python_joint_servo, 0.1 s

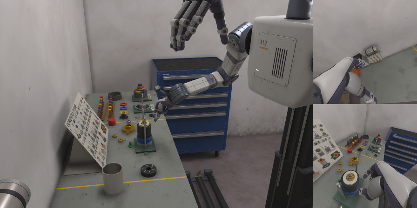R joints -29 41 7 117 -5 -84 129, 349 -515 978, 43 -9 -90, -22 -98 -1, 17, tips 15 25 124, 15 69 126, 7 43 74, -10 40 66, -22 39 59. L joints 117 45 -76 101 85 -98 55, 529 191 1497, 0 0 -100, -100 0 0, 96, tips 15 12 123, 21 -106 124, 4 -106 125, -13 -107 122, -28 -104 102. Torso joints 915. Base. Camera 823 665 1589, -35 -85 -39, -92 38 -1
right.servo_j([-0.513, 0.721, 0.123, 2.049, -0.085, -1.462, 2.243])
right.gripper.move(0.017)
right.move_thumb(0.015, 0.025, 0.124)
right.move_index(0.015, 0.069, 0.126)
right.move_middle(0.007, 0.043, 0.074)
right.move_ring(-0.010, 0.040, 0.066)
right.move_little(-0.022, 0.039, 0.059)
left.servo_j([2.045, 0.789, -1.323, 1.762, 1.476, -1.716, 0.954])
left.gripper.move(0.096)
left.move_thumb(0.015, 0.012, 0.123)
left.move_index(0.021, -0.106, 0.124)
left.move_middle(0.004, -0.106, 0.125)
left.move_ring(-0.013, -0.107, 0.122)
left.move_little(-0.028, -0.104, 0.102)
torso.move(0.915)
base.move(0.000, 0.000, 0.000)

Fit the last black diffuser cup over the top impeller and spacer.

right.servo_j([-0.509, 0.722, 0.024, 2.059, -0.141, -1.368, 2.219])
right.gripper.move(0.037)
right.move_thumb(0.015, 0.007, 0.124)
right.move_index(0.015, 0.087, 0.126)
right.move_middle(0.007, 0.044, 0.074)
right.move_little(-0.021, 0.039, 0.059)
left.servo_j([2.044, 0.786, -1.325, 1.758, 1.474, -1.715, 0.952])
